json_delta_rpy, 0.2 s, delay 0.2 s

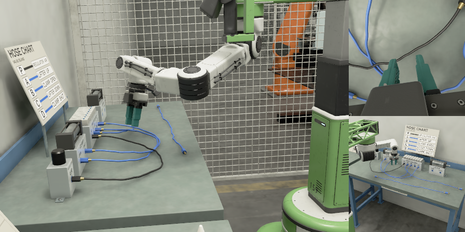R 788 1 106, 22 15 -96, 57 -82 0, 32. Base. Camera 778 1366 503, -11 -96 -27, -99 13 -4

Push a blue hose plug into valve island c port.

{"arm": {"position": {"x": -25.5, "y": 10.7, "z": -1.3}, "rotation": {"roll": 0.2, "pitch": -0.2, "yaw": 8.3}}}
